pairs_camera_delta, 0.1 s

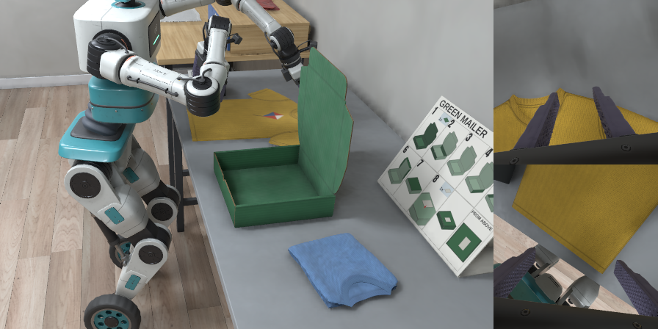R -135 -229 1745, -21 65 73, 50 71 -50, 128. L 220 -209 1851, 42 74 52, 17 50 -85, 55. Base. Camera 824, 3 -87 -50

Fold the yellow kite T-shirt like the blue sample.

R: position x=-12 y=+0 z=+13 rotation rx=-6.0 ry=+5.2 rz=+2.6 | L: position x=+0 y=+0 z=+0 | base forward=+0 left=+0 turn_left=+0.0
